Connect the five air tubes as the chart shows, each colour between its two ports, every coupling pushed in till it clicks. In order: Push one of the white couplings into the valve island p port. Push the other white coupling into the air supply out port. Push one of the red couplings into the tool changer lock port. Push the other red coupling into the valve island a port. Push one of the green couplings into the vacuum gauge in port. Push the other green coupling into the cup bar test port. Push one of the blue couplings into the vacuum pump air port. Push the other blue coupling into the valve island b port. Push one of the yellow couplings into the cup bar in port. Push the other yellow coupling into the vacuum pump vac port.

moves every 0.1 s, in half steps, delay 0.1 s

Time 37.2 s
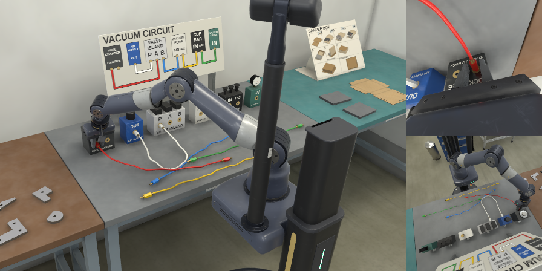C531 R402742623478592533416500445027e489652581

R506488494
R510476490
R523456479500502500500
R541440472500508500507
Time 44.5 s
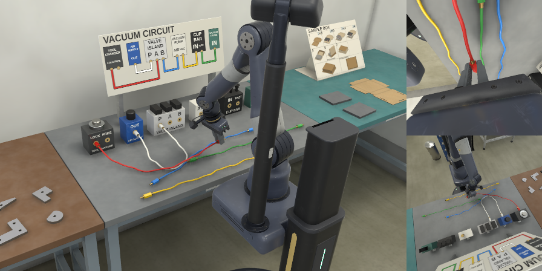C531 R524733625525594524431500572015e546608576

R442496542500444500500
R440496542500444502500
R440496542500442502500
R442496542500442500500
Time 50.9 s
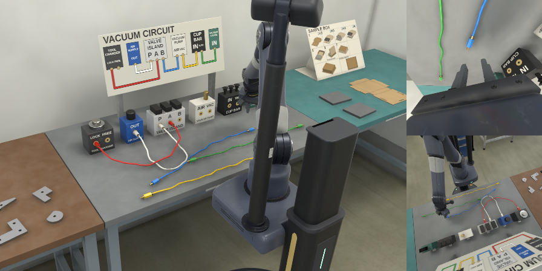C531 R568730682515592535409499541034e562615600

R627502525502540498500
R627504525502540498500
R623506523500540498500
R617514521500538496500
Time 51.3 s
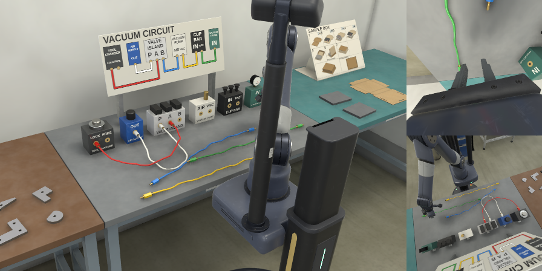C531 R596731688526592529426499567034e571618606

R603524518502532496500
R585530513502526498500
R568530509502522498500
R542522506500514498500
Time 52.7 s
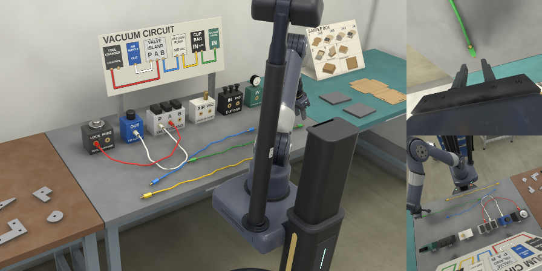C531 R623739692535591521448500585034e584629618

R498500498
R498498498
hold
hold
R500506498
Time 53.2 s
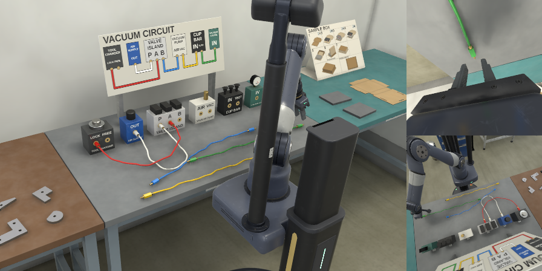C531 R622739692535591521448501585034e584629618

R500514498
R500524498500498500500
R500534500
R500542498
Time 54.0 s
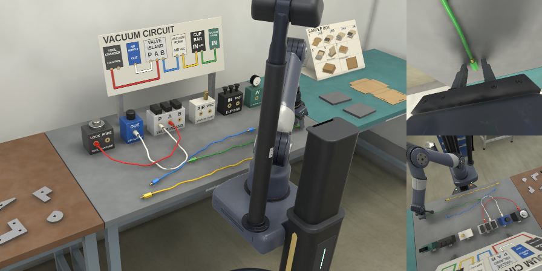C531 R622751692535591521447501585034e585635623

R500500498
hold
R500498498500500500466
hold
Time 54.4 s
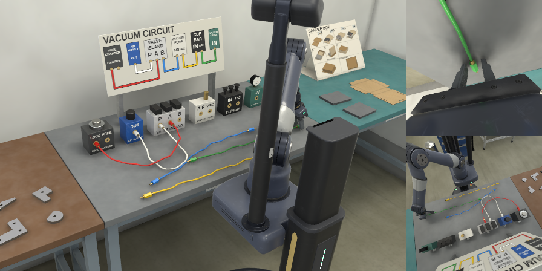C531 R622752692535591521447501585034e586635623

hold
hold
hold
hold
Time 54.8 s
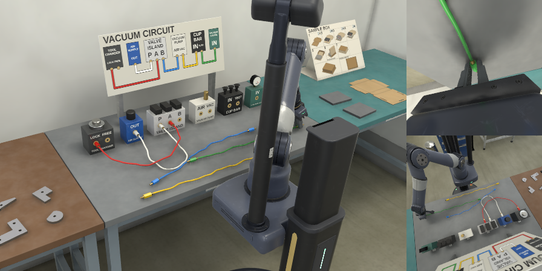C531 R622752692535591521447501585015e585635623

R500490498
R500476498502498500500
R496452502502494500500
R490424508500486500500
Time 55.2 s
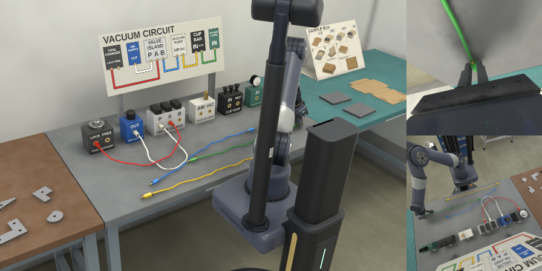C531 R622748692534591522446500584015e585634622

R486420511500482500500
R488442506500486500500
R494466504500490500500
hold
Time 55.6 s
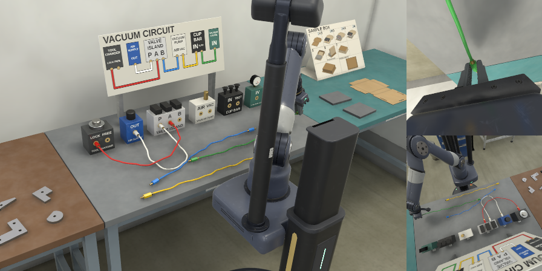C531 R620734694532591526437500578015e583627615

hold
hold
hold
R494498502500494500500
R488498508500486500500
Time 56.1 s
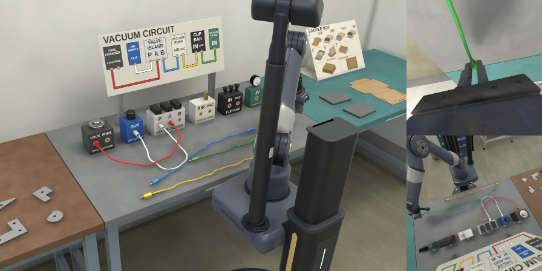C531 R620733694532591526436500577015e583626614

R477496521500472500500
R467496529500458500500
R457496536500448502500
R453496538500444502500
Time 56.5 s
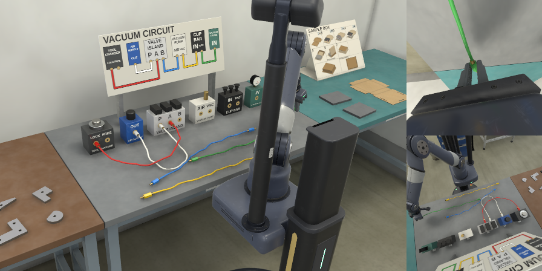C531 R615732699526591532422500562015e582626615

R452496538500442500500
R452494538500442500500
R453494538500440500500
R453496538502440502500
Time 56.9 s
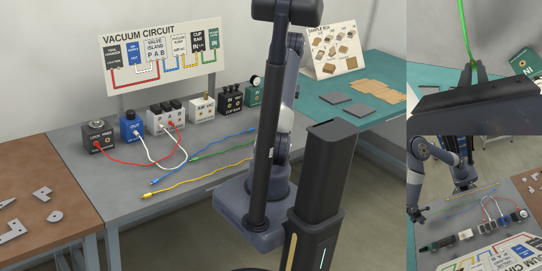C531 R605732707510592539403500523015e582628617

R452498538502442502500
R450502540502442500500
R448510542500444500500
R448518544500450500500
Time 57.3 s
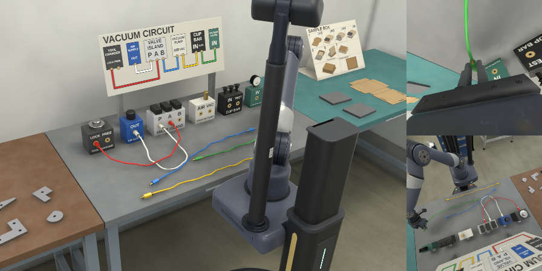C531 R594732716491591540402500479015e582633622

R454524542502460500500
R463528536502470500500
R475522525500482500500
R483514515500490500500
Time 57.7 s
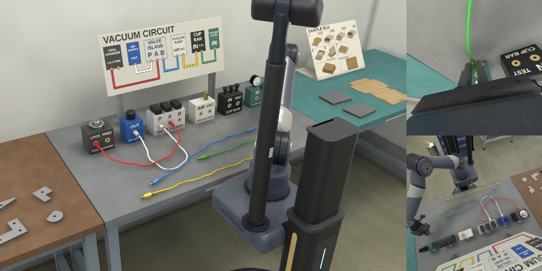C531 R584737725479591535414500450015e581644631

R492506506502494500500
hold
hold
R500496498
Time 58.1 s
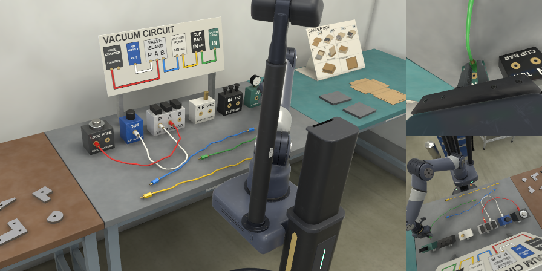C531 R582740728478591534417500445015e581647633

hold
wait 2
R502502506
R503504514
R503506522
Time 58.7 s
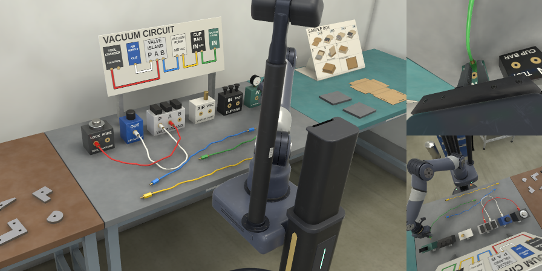C531 R582740728478591534416500445015e581648634

R501506526
R497504524
R491500520
R489498516500500500500
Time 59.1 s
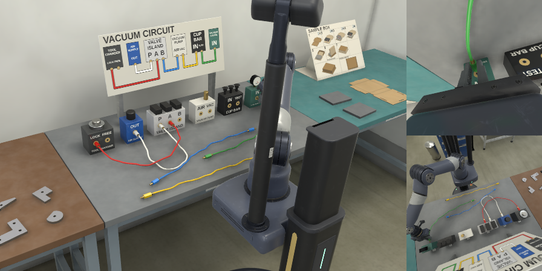C531 R582742734478591534416500445015e581654637

R489498516
R487498517
R487498519
R487498519
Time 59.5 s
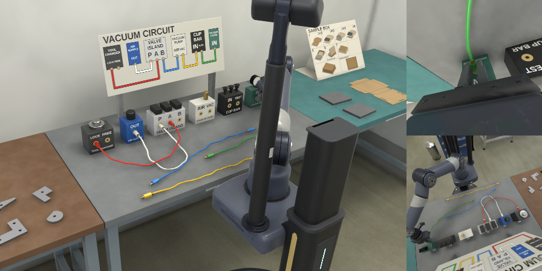C531 R580742737478592533417500445015e580658639

R489498518
hold
hold
R494498508
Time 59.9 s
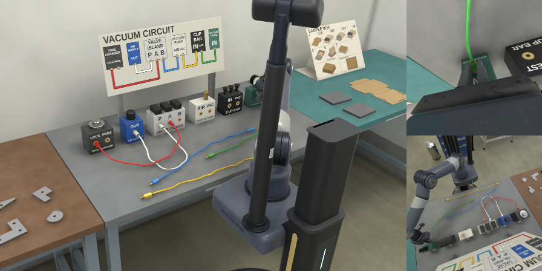C531 R579741738478592532417499445015e579660640

R498498502504500502514
R498498500504500502512
hold
hold
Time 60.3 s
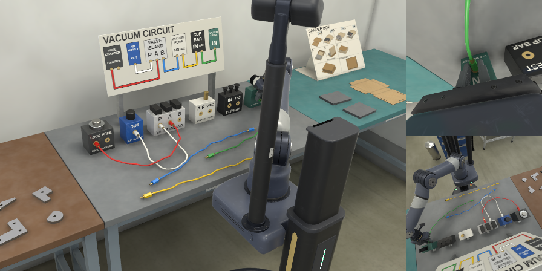C531 R579741739477592533417499445024e579659640

R502496496
R504490494
R506478488
R509456472500498500500
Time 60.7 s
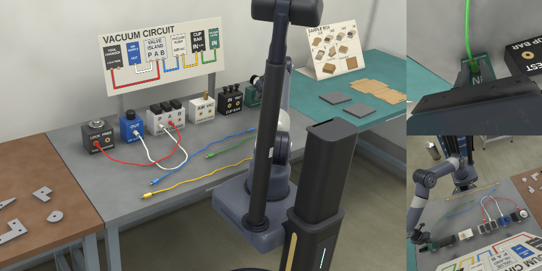C531 R579741738477591534417500445027e580658639

R506438452500492500507
R485446427500478500500
R462464403500464500500
R442482390498456498500
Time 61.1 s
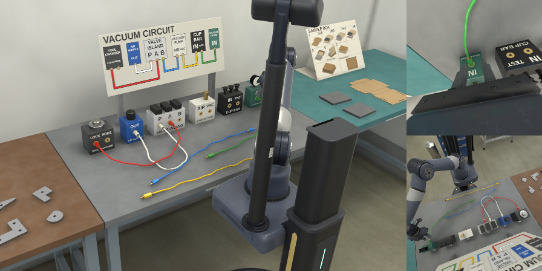C531 R579730728475591532421500438034e580644632

R429496385498450498500
R425504383498448500500
R427504383498446500500
R425502381500446500500
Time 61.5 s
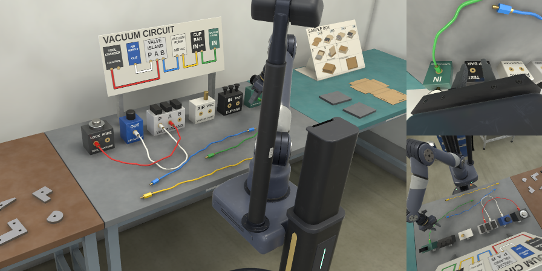C531 R565729704466592521448500415034e575629620

R425502381500446500500
R429502383498446498500
R429504381498446498500
R429504381498446500500
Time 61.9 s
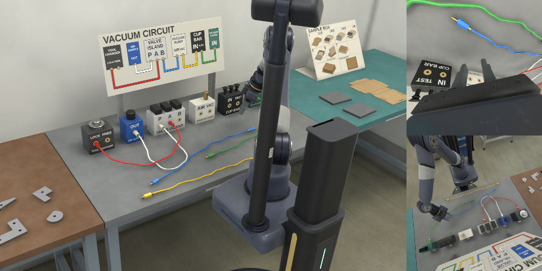C531 R549729679461592506485500401034e569620609

R429504383498448500500
R431504383500448500500
R433506385500448500500
R438516392500452500500
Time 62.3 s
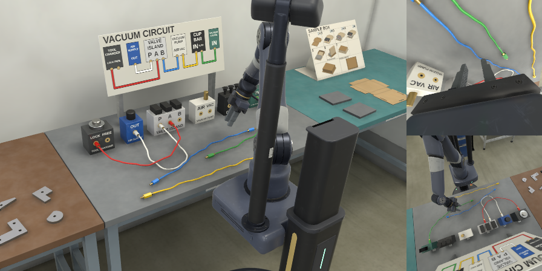C531 R534730653463592491525500403034e562614599

R442524398498456500500
R455528416498466500500
R465532433500474500500
R478526457500484500500
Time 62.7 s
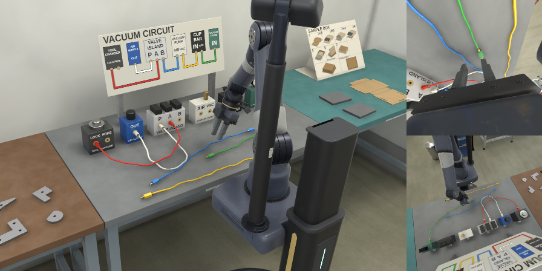C531 R521735631468592479554500416034e555612594

R489516476500492500500
R496508488500496500500
R498502494
hold
